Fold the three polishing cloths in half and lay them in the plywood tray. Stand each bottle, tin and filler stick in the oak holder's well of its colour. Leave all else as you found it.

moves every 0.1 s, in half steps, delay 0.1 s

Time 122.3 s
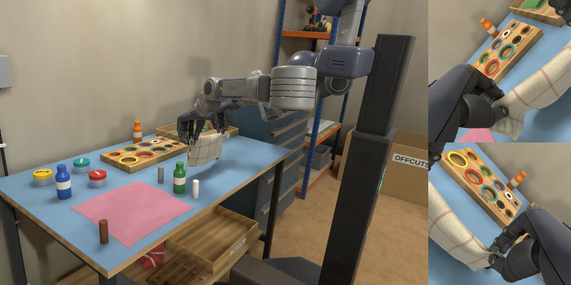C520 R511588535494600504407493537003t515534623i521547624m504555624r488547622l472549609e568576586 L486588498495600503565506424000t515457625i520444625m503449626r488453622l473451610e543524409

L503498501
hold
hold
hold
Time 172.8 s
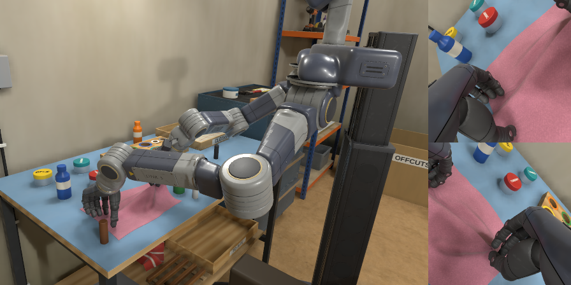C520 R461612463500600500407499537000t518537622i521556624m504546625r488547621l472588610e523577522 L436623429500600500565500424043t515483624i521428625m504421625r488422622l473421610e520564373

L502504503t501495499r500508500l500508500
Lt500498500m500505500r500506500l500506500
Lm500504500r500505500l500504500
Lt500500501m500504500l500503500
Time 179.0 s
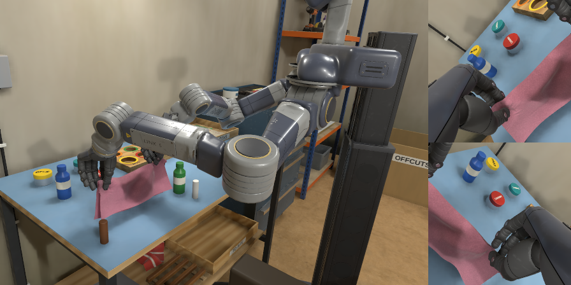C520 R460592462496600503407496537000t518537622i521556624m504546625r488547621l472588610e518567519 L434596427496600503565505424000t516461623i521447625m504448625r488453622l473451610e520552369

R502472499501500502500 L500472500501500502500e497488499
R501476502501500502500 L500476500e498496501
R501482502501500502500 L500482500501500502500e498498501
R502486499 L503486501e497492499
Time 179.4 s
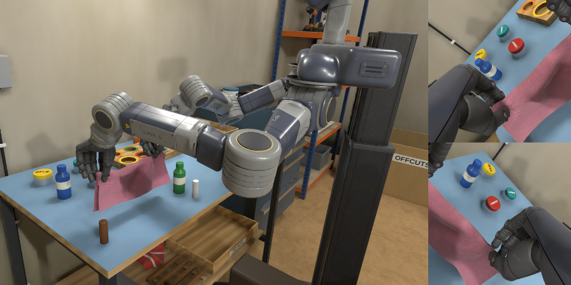C520 R459587462495600504407494537000t518537622i521556624m504546625r488547621l472588610e517564518 L434591427495600503565506424000t516461623i521447625m504448625r488453622l473451610e520550369

R502490499 L503488501
R503492501
L501496502
hold
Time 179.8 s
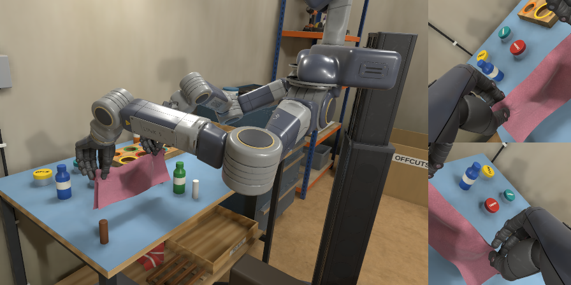C520 R459585462495600504407494537000t518537622i521556624m504546625r488547621l472588610e517563518 L434589427495600504565506424000t516461623i521447625m504448625r488453622l473451610e519549369

hold
hold
hold
hold
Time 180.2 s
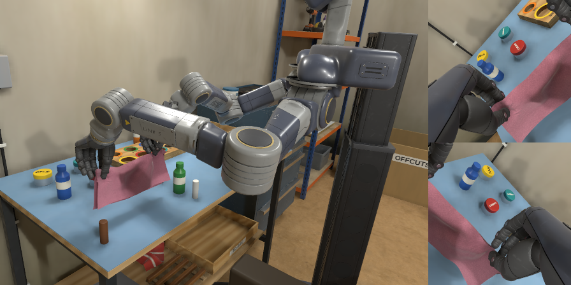C520 R459585462495600504407494537000t518537622i521556624m504546625r488547621l472588610e517563518 L433589427495600503565506424000t516461623i521447625m504448625r488453622l473451610e519549369

hold
hold
hold
hold
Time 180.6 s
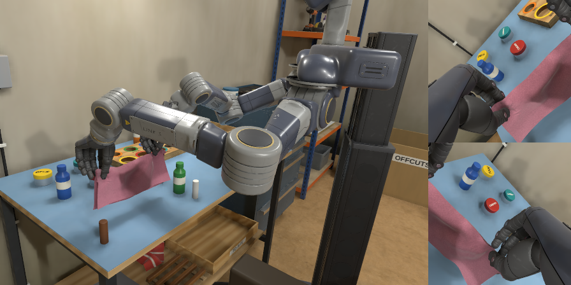C520 R459586462495600504407494537000t518537622i521556624m504546625r488547621l472588610e517563518 L433589427495600503565506424000t516461623i521447625m504448625r488453622l473451610e519549369

hold
hold
hold
hold
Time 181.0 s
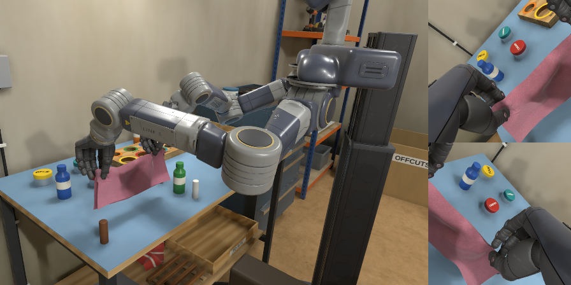C520 R459586462495600504407494537000t518537622i521556624m504546625r488547621l472588610e517563518 L433589427495600503565506424000t516461623i521447625m504448625r488453622l473451610e519549369

hold
hold
R502496503501500502500 L503496501501500502500
R502494503 L502492503
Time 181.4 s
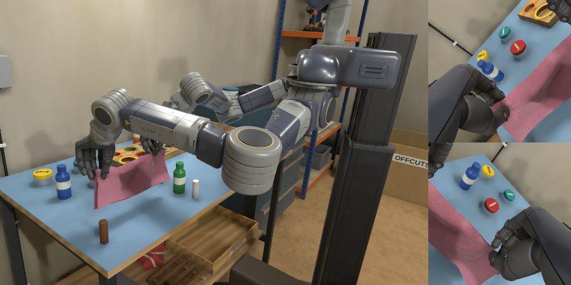C520 R459585462495600504407494537000t518537622i521556624m504546625r488547621l472588610e516563518 L433589427494600504565507424000t516461623i521447625m504448625r488453622l473451610e520549369

R500488504501500502500 L500488504501500502500
R501484506501500502500 L501484506501500502500
R500478509502500503500 L500478507502500503500
R499474510503500505500 L499472510502500503500
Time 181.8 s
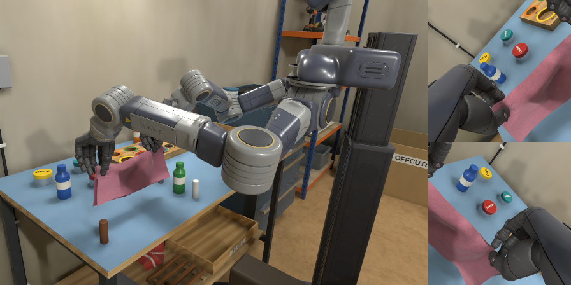C520 R459582463493600505408492537000t518537622i521556624m504546625r488547621l472588610e516562518 L433586428493600505564509424000t516461623i521447625m504448625r488453622l473451610e519549369

R497468511503500505500 L499468510503500505500
R497464511503500505500 L497464511505500504500
R495460512503500505500 L496460514506500506500
R496458514504500507500 L496458514504500507500e494482501
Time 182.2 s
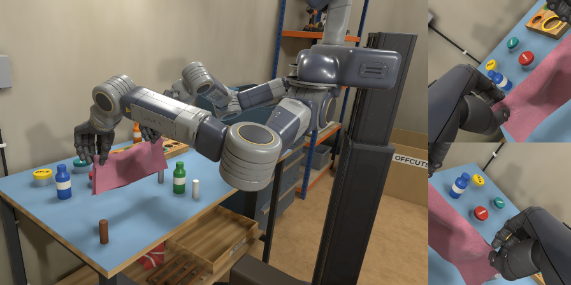C520 R457575465489599508408487537000t518537622i521556624m504546625r488547621l472588610e515559519 L432579430489599508564513424000t516461623i521446625m504448625r488453622l473451610e519547369

R496460514504500507500e492474507 L496458514504500507500
R496462514504500507500 L498462513503500505500
R498468513503500505500 L499468510503500505500
R499474510504500502500 L499472510
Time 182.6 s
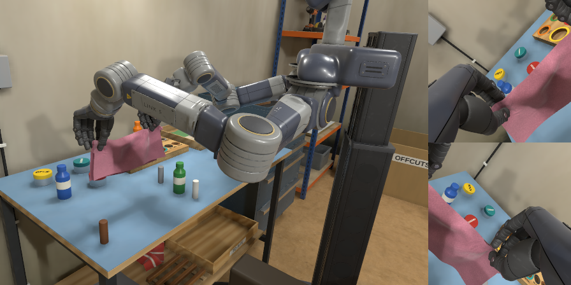C520 R456567468484598511409482536000t518537622i521556624m504546625r488547621l472588610e513554520 L430571433485598511563518425000t516461623i521446625m504448625r488453622l473451610e518543369

R500478507504500502500 L498476508504500502500
R500482504 L500482507
R500486504 L502488503501500502500
R500492504499500503500 L502492503
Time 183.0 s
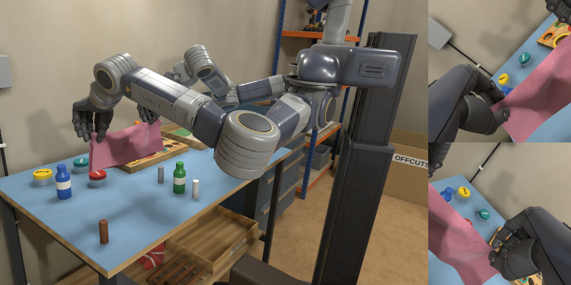C520 R455563469483598512409480536000t518538622i521556624m504546625r488547621l472588610e513552520 L430567434484598512563520425000t516461623i521446625m504448625r488453622l473451610e517542369

R502496503
hold
hold
L503498501
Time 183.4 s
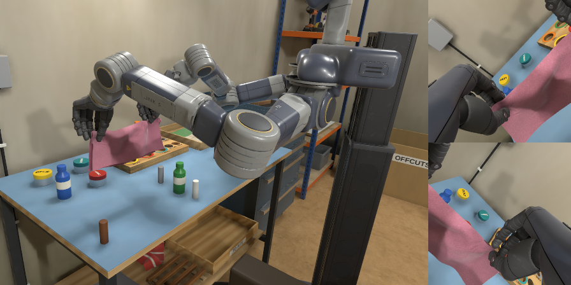C520 R455563469482598512409479536000t518538622i521556624m504546625r488547621l472588610e513552520 L429566434483598512563520425000t516461623i521446625m504448625r488453622l473451610e517542369

hold
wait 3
B499496494
B498486481
R504498507500500500500 B496474465
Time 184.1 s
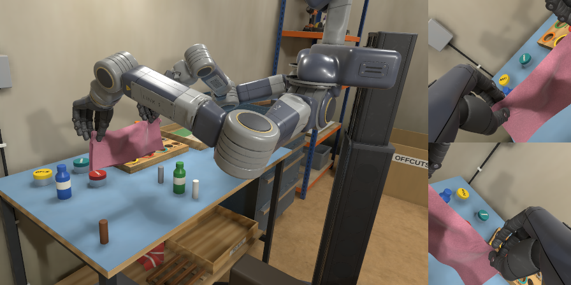C520 R455563471483598513409479537000t518538622i521556624m504546625r488547621l472588610e515552525 L429567436484598513562520424000t516461623i521446625m504448625r488453622l473451610e515542374

B494463451
B492456441
B491452435
B490452435
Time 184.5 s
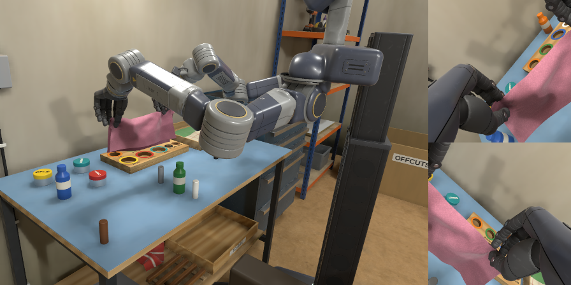C520 R464563510485598515417479551000t517538622i521556624m504546625r488547621l472588610e533552555 L433566480486598515549520415000t516461623i521446625m504448625r488453622l473451610e507542406

L502498492501500502500 B491456439
B493463448
B495472460
B497483476
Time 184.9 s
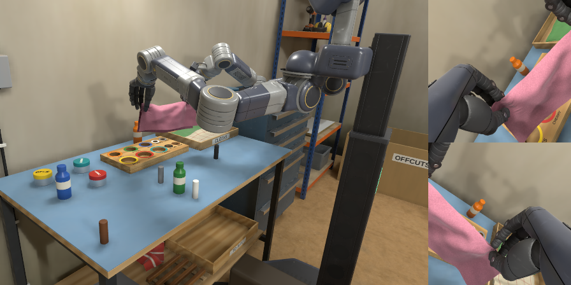C520 R481562549488598517427479565000t517538622i521556624m504546625r488547621l472588610e554552578 L445566525488598517533520408000t516460623i521446625m504448625r488453622l473451610e504543435

hold
R498500492
hold
hold
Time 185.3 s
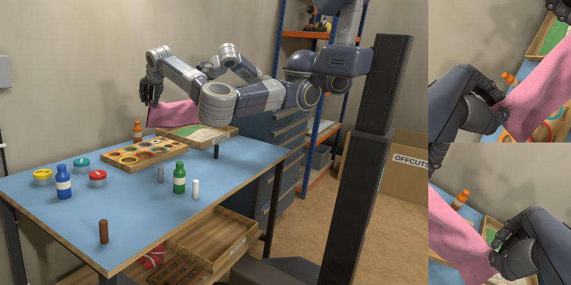C520 R483563553488598518428479567000t517538622i521556624m504546625r488547621l472588610e555552580 L446566530489598518531521407000t516460623i521446625m504448625r488453622l473451610e504543438

hold
hold
hold
hold
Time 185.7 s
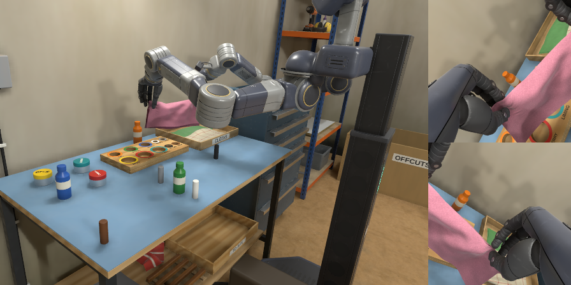C520 R483563554488598518429479567000t517538622i521556624m504546625r488547621l472588610e556552580 L446566531488598518531521407000t516460623i521446625m504448625r488453622l473451610e504542438

hold
hold
hold
hold
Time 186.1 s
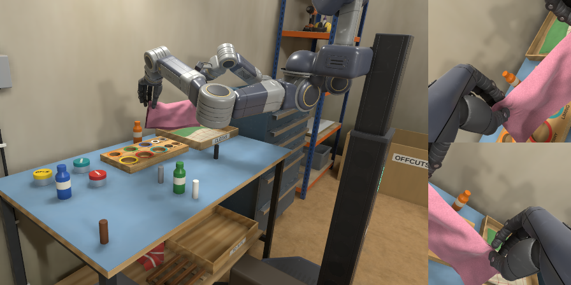C520 R483563554488598518428479567000t517538622i521556624m504546625r488547621l472588610e556552580 L446566530489598518531521407000t516460623i521446625m504448625r488453622l473451610e504543438

hold
hold
hold
hold
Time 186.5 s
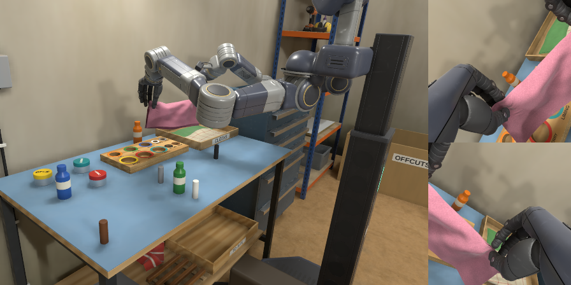C520 R483563554488598518429479567000t517538622i521556624m504546625r488547621l472588610e556552580 L446566531489598518531521407000t516460623i521446625m504448625r488453622l473451610e504542438

hold
hold
hold
hold
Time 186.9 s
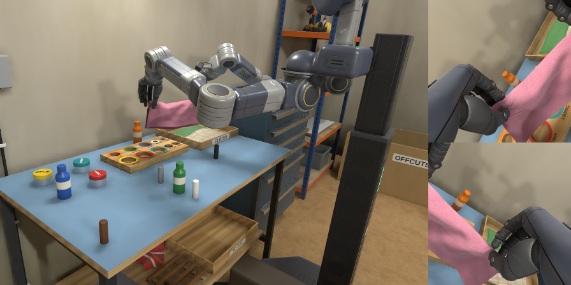C520 R483563554488598518429479567000t517538622i521556624m504546625r488547621l472588610e556552580 L446566531489598518531521407000t516460623i521446625m504448625r488453622l473451610e504542438

hold
hold
R505500504 L505498504
R505500509 L507498508
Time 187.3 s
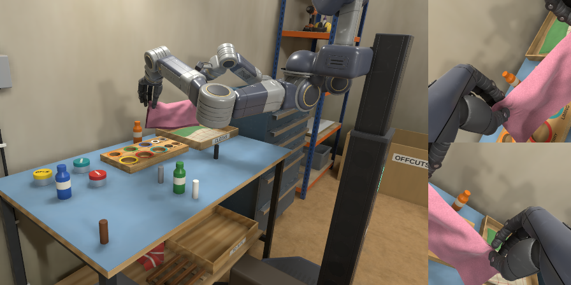C520 R483563554488598518428479567000t517538622i521556624m504546625r488547621l472588610e556552580 L446566531489598518531521407000t516460623i521446625m504448625r488453622l473451610e504542438

R508500514500498500500 L509500511501498502500
R508498518501496502500 L511500515501496502500
R509500525501496502500 L514500520
R512500530501496502500 L517500525501496502500
